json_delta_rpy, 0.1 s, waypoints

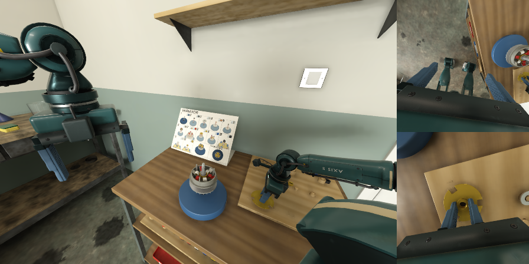R 311 -480 31, 16 11 -98, 52 -86 -1, 25. L 416 24 332, 0 0 -100, 0 -100 0, 110. Base. Head -30 25. Camera 109 -46 515, 79 -45 -42, -50 -87 0

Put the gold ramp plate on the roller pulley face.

{"right": {"position": {"x": 8.0, "y": 14.7, "z": 32.7}, "grip": 0.13}, "left": {"position": {"x": 0.4, "y": -0.2, "z": -0.2}}, "base": {"forward": -0.1, "left": 0.2, "turn_left": 0.0}, "head": {"pan": 0.1, "tilt": 0.0}}
